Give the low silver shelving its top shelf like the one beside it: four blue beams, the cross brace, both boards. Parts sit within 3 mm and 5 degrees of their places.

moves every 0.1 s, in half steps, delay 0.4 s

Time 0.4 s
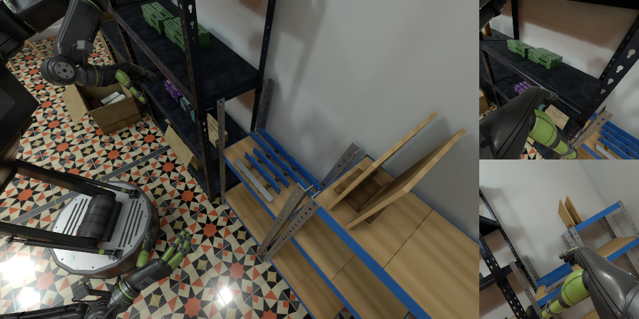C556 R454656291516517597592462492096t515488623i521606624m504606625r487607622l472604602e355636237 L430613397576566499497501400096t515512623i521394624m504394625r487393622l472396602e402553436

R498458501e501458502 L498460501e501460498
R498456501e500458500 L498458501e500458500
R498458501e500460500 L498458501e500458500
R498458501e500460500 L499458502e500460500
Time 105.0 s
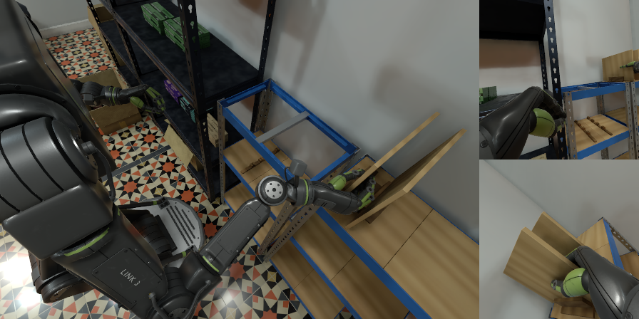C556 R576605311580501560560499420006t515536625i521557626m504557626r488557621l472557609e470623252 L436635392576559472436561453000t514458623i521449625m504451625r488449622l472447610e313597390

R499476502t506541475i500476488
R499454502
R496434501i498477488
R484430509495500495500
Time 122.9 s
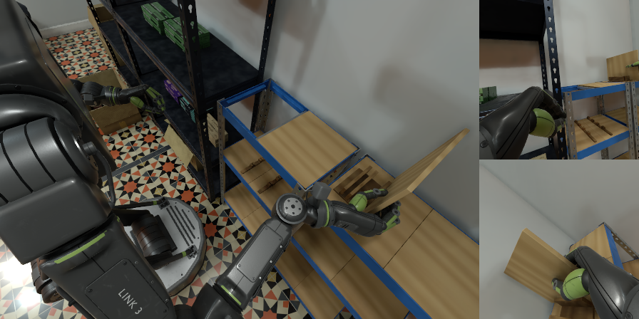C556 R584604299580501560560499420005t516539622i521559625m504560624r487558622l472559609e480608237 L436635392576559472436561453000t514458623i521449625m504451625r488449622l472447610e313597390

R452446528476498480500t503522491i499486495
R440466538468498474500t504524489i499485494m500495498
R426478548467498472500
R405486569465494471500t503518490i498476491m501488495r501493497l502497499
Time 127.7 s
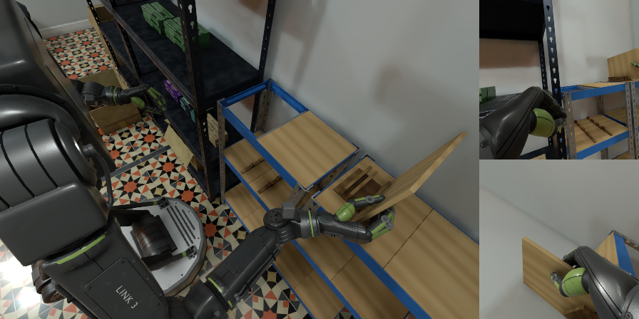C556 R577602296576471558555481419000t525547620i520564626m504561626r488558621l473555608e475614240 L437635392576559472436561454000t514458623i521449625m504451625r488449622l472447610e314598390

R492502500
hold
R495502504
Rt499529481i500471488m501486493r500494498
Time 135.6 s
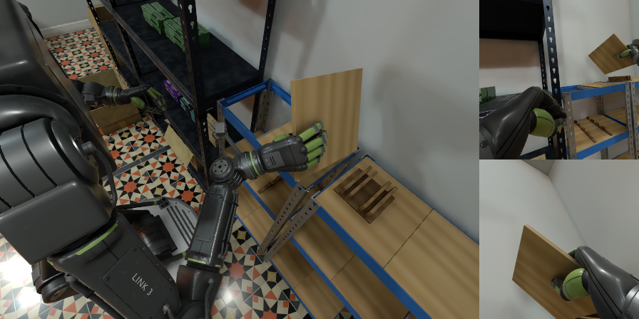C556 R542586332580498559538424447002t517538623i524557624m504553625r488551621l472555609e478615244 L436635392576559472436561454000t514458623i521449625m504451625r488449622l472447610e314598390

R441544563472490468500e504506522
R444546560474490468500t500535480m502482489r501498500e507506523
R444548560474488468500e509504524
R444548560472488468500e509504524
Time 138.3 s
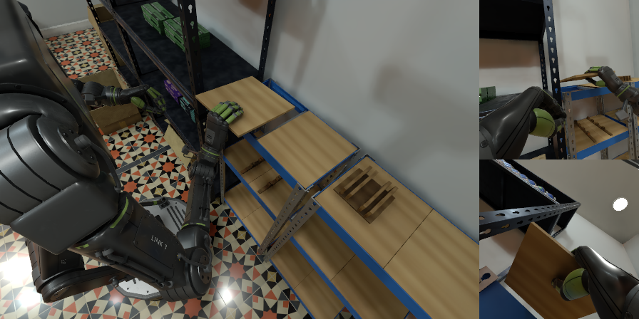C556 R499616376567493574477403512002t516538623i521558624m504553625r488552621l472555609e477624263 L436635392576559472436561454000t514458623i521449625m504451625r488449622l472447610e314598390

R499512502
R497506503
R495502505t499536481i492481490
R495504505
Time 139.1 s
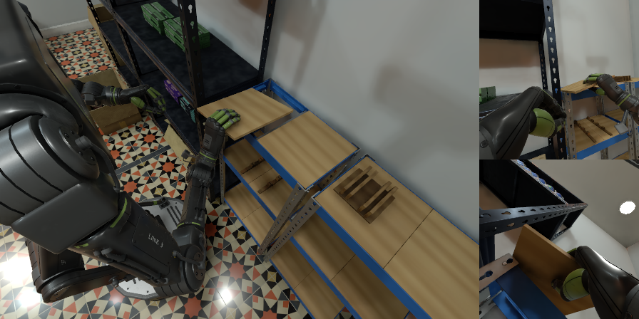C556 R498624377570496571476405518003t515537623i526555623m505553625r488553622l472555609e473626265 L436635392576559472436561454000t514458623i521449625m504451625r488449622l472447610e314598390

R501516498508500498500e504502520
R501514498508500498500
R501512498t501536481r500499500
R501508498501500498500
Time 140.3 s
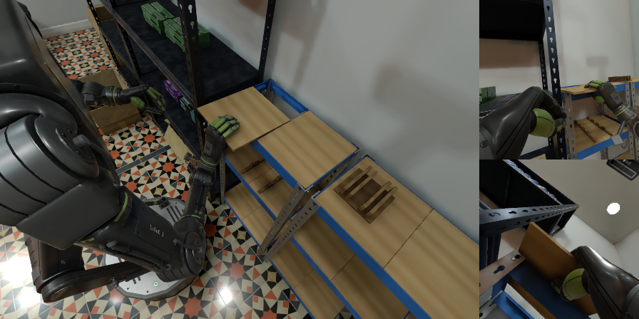C556 R498630377570487570475403507002t517537623i525557624m505552625r488551621l472555609e472628272 L436635392576559472436561454000t514458623i521449625m504451625r488449622l472447610e314598390

R501496498i499481491
R501490498
R501480498
R501472498500500500500
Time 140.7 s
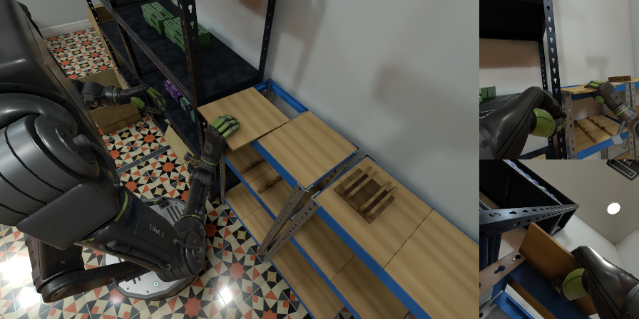C556 R498630377570488571475403507002t516538623i520557624m505553625r487551621l472555609e472628272 L436635392576559472436561454000t514458623i521449625m504451625r488449622l472447610e314598390

R501466496498500499500
R501462496494500500500
R501464496494500500500t499534482i500482491
R501472496
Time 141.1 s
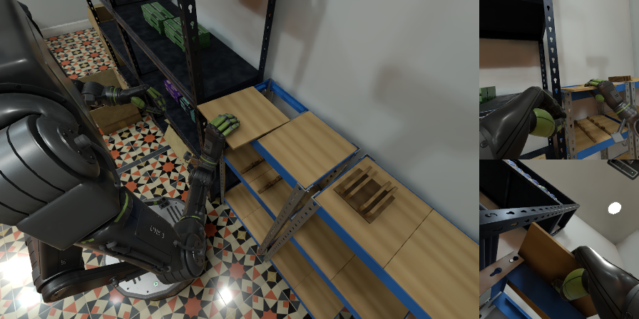C556 R498628377570488571476403508002t516538623i520557624m505553625r487550621l472555609e472627271 L436635392576559472436561454000t514458623i521449625m504451625r488449622l472447610e314598390

R501480498499500498500i498481490r501498499
R502486499498500499500i494480489r501496498l502499499
Ri497482491r501495498l500499499
R501494498i501484493m501481487l500499499
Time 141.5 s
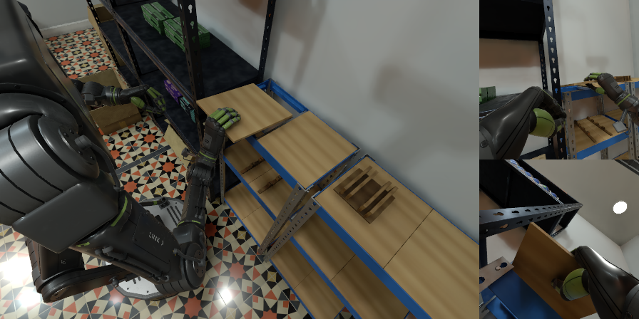C556 R498621376570492571476404512002t516537623i524556624m505553625r487551621l472555609e473626266 L436635392576559472436561454000t514458623i521449625m504451625r488449622l472447610e314597390

Ri498482491r501497499
hold
Ri499482491m501480486r500499499
Lt501497500i499503499
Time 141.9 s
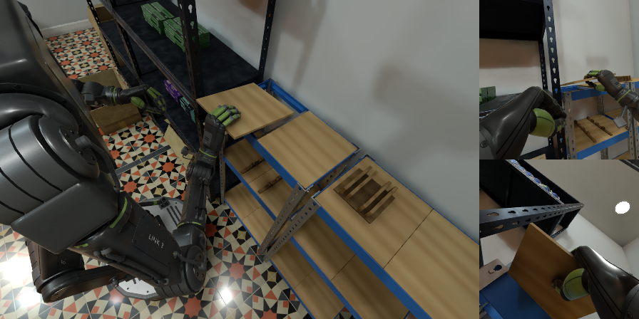C556 R498619376570493571476404514003t516537623i523556623m505553625r488551621l473554609e474625265 L436635392576559472436561454000t514458623i521449625m504451625r488449622l472447610e314597390

hold
Rm501481487r501496498 Lt501498499i500503499
R500498500499500498500
R500506500495498495500
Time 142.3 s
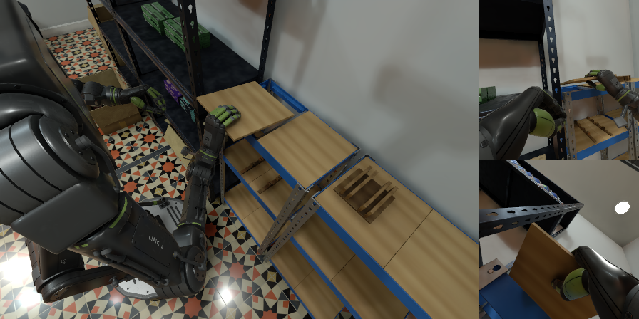C556 R498619376570493571476404514002t516537623i521557623m504552625r488550621l473553608e474625265 L436635392576559472436561454000t514458623i521449625m504451625r488449622l472447610e314597390

R500514500492498494500
R500516500495498495500
R500514500m502480486r500498499
R499510502499500498500
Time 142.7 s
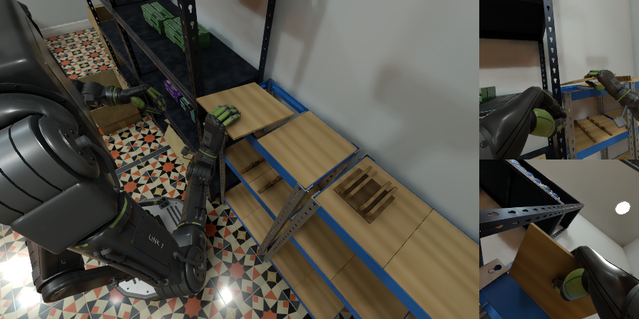C556 R498619376570493571475404515002t516537623i522557624m504552625r488550620l473553608e474625265 L436635392576559472436561454000t514458623i522449625m504450625r488449622l472447610e314597390

R497506505
R495504505
R495502505
R497508503504500501500e502502514
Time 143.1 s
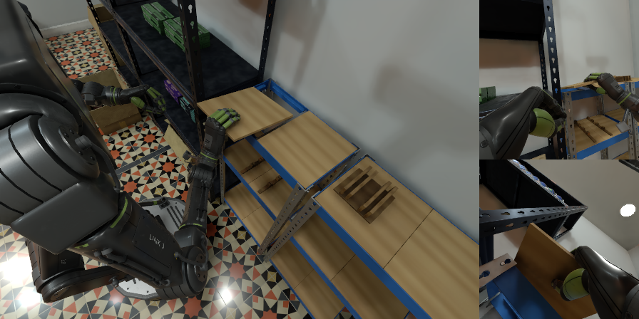C556 R498623377569494572473405518002t516537623i522557624m504552624r488550620l473553608e474625264 L436635392576559472436561454000t515458623i522449625m504451625r488449622l472447610e314598390

R500514500509500502500
R504518499513500501500
R501518498512500499500
R501514498510498499500
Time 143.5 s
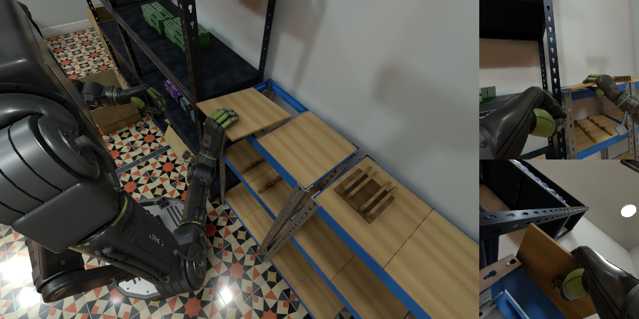C556 R497624378569494572473405518002t516537623i522557624m504552624r488550620l473553608e474626266 L436635392576559472436561454000t515458623i522449625m504451625r488449622l472447610e314598390

R501512498508498498500
R501508498
R501506498
hold
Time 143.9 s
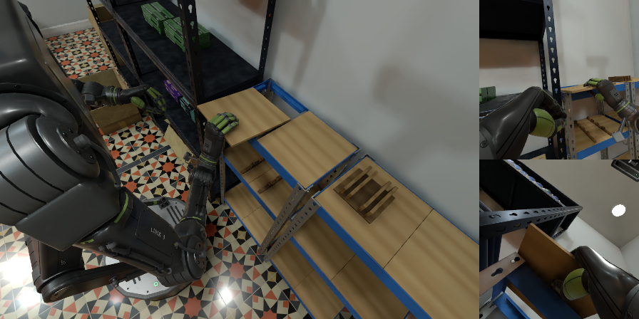C556 R497628378569489572473404511002t516537623i522557624m504552624r488550620l473553608e473627270 L436635392576559472436561454000t515458623i522449625m504451625r488449622l472447610e314597390

R500502500
hold
hold
Rt498534482i498481490
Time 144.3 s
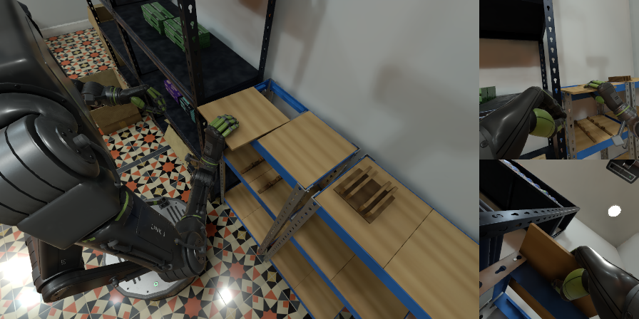C556 R497630377568486572473404508002t516537623i522557624m504552624r488550620l473553608e473627272 L436635392576559472436561454000t515458623i522449625m504451625r488449622l472447610e314597390

hold
R501500498i497479489
R502496499t498535481i493477488m501482487r500499500
R502490499i496479489
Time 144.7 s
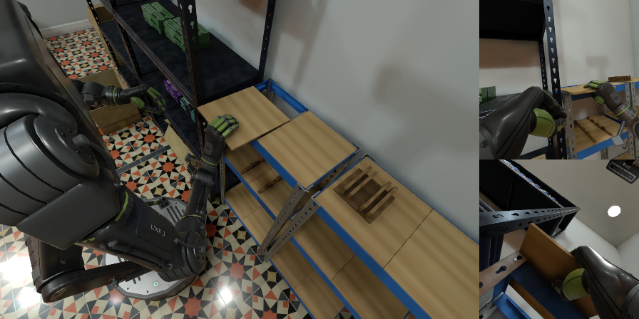C556 R497630378568486572473404508002t516537623i522557624m504552624r488550620l473553608e473627273 L436635392576559472436561454000t515458623i522449625m504451625r488449622l472447610e314597390

R501482498i500483492m501481487
R501472498
R501462498498500499500
R501458496493500498500
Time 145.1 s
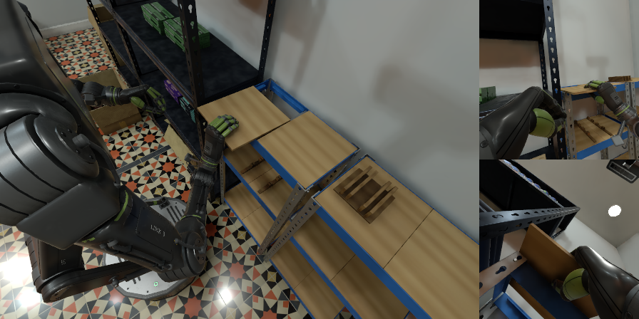C556 R497630378568487572473404508002t516536623i520556623m504552624r488550620l473553608e473627272 L436635392576559472436561454000t515458623i522449625m504451625r488449622l472447610e314597390

R501464496493500498500t498535481r500501500
R503474497
R501480498498500499500r500499500
R501486498t500535481m501482488r500497498
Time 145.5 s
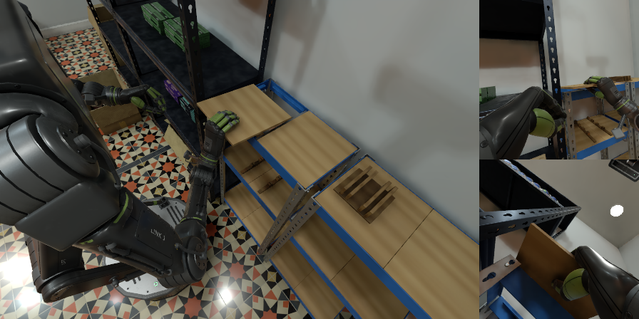C556 R497624378568488572473404510002t516537623i520556623m505552624r488550620l473553608e473626269 L436635392576559472436561454000t515458623i522449625m504451625r488449622l472447610e314597390

R501492498
R499492498t499535481m501481487r500499499
hold
hold
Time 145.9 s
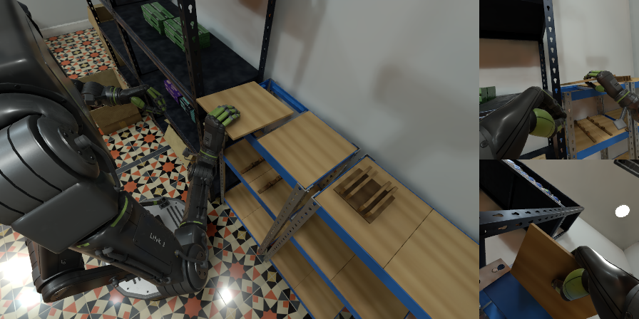C556 R498619377568491572472405514002t516537623i520556623m505552624r488550621l473553608e475625265 L436635392576559472436561454000t515458623i522449625m504451625r488449622l472447610e314597390

R502498499
hold
hold
hold
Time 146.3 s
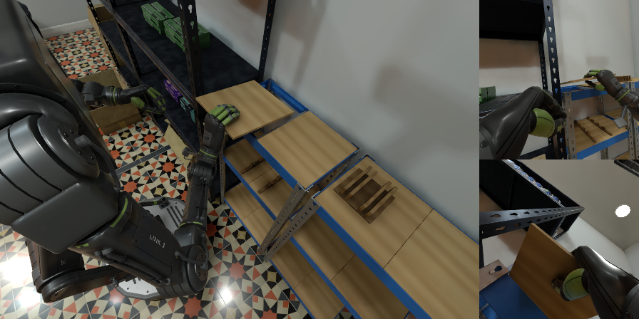C556 R498618377568491573472405514002t516537623i520556623m504552624r488550620l473553608e475625265 L436635392576559472436561454000t515458623i522449625m504451625r488449622l472447610e314597390

R503506497494498500500e512494490
R505514495487498499500e514490484
R503518495
R501514498
R498510501
R497506505500500500500
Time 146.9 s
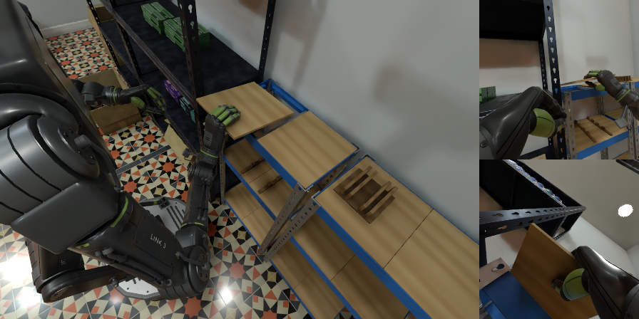C556 R498620377568494573472405517002t516537623i520556623m504552624r488550620l473553608e476624264 L436635392576559472436561454000t515458623i522449625m504451625r488449622l472447610e314598390

R495504505
R495502505
R497508503504500501500
R500514500508500500500
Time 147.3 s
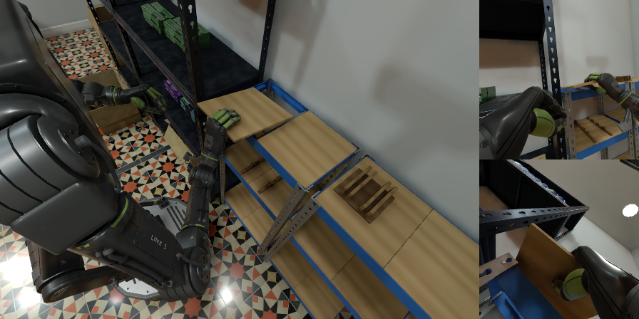C556 R498623377568495574472406520002t516537623i520556623m504552624r488550620l473553608e476624264 L436635392576559472436561454000t515458623i522449625m504451625r488449622l472447610e314598390

R501518498512498499500
R501518498513498501500t498535482
R501514498510500499500
R501512498508500498500
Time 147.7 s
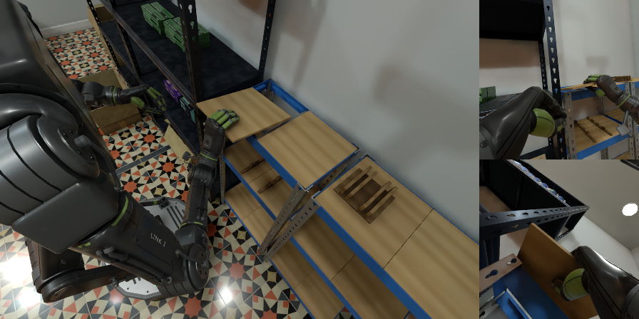C556 R497625378568495573473405518002t516537623i520557623m504552624r488550620l473553608e475625265 L436635392576559472436561454000t515458623i522449625m504451625r488449622l472447610e314598390

R501508498
R502506499503500497500
hold
R502500499500500500500
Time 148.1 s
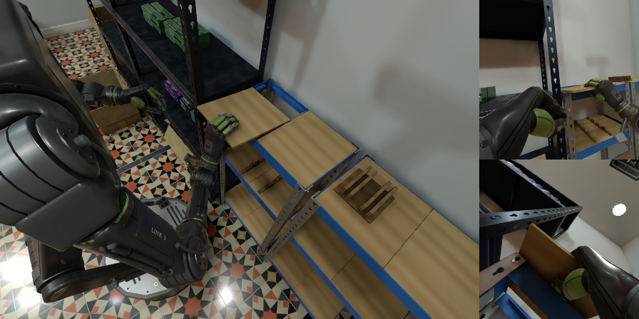C556 R497629377567489573473404510002t516537623i520556623m504552624r488550620l473553608e474626269 L436635392576559472436561454000t515458623i522449625m504451625r488449622l472447610e314598390

R501500498
hold
hold
R501502498t498527488i500487494m501485491
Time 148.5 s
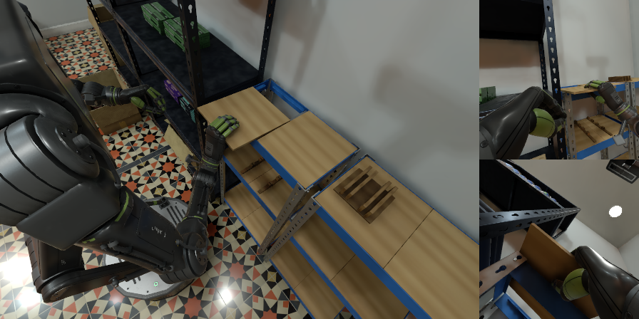C556 R498630377567487573472404508002t516537623i520557623m504552624r488550620l473553608e474627272 L436635392576559472436561454000t515458623i522449625m504451625r488449622l472447610e314598390

Rt498510497i500495498m500495497
Rt500499500i500501500m500501500r500501500l500501500
Rt500497500i500502500m500503500r500503500l500503500
Rt500495500i500504500m500504500r500505500l500506500
Rt499489501i500511501m501512500r500513501l499513501
Rt499492501i501513501m500512500r500514501l499512501
R500498500m500508500l500509501
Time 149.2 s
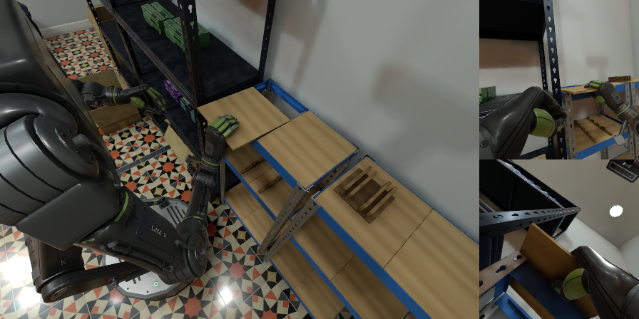C556 R498630377567487573472404509005t516536624i520559624m504554625r488550620l473554608e474627271 L436635392576559472436561454000t515458623i522449625m504451625r488449622l472447610e314598390

Ri501500500r500505501l500504500
R499498498i500495500
hold
R496498495
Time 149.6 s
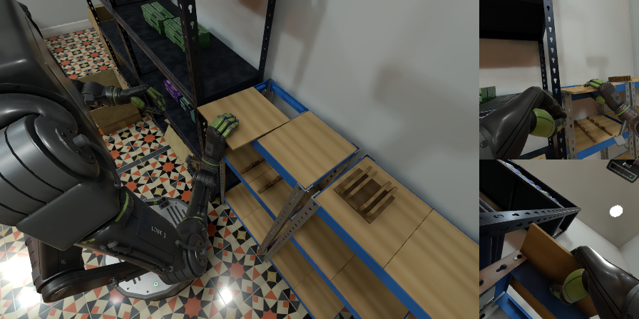C556 R498630377567487573472404509025t515527624i520570625m504565625r488563621l472566609e474627271 L436635392576559472436561454000t515458623i522449625m504451625r488449622l472447610e314598390

R489498491
R479498483
R468498474
R451498460e483500463
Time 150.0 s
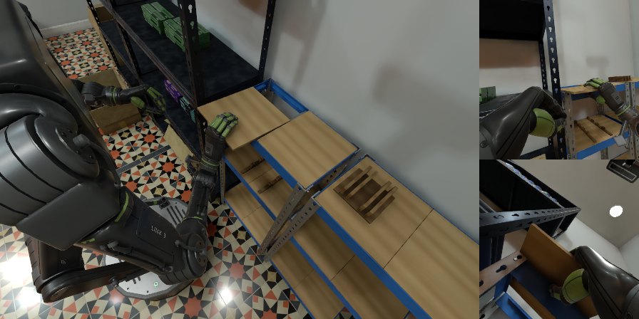C556 R497630377567487573472404509027t515526624i521568625m504567625r488568622l472570609e474627271 L436635392576559472436561454000t515458623i522449625m504451625r488449622l472447610e314598390

R438496451499500502500e479498454
R446496457497502511500e474496453
R463496467494502523500
R480498481490502530500
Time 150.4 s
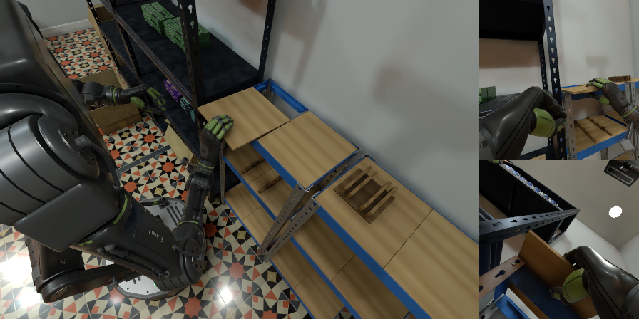C556 R493630374567487573472404509027t515526624i521568625m504567625r488568622l472570609e471627267 L436635392576559472436561454000t515458623i522449625m504451625r488449622l472447610e314598390

R493500490487502535500
R498502492488504537500
R498502492488504537500
R498500494490502532500
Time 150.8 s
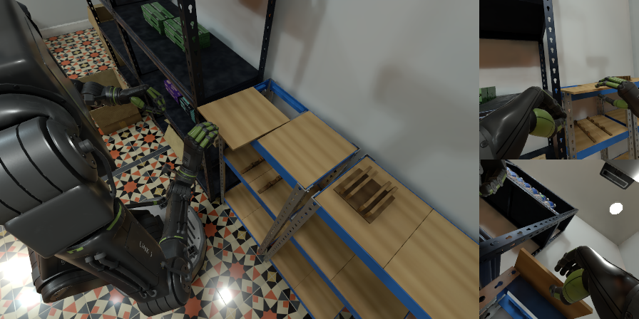C556 R481630365568495573481403512027t515526624i521568625m504567625r488568622l472570609e466626257 L436635392576559472436561454000t515458623i522449625m504451625r488449622l472447610e314597390

R501500496492502523500
R501500496494502516500
R501500498497500511500
R502500499498500507500
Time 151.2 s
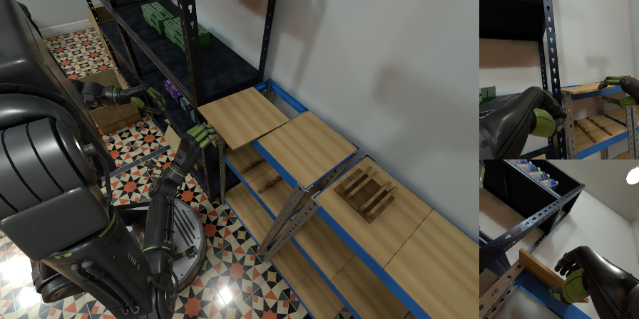C556 R480631363568521570508403521027t515526624i521568625m504567625r488568622l472570609e459625251 L436635392576559472436561454000t515458623i522449625m504451625r488449622l472447610e314598390

hold
hold
hold
hold
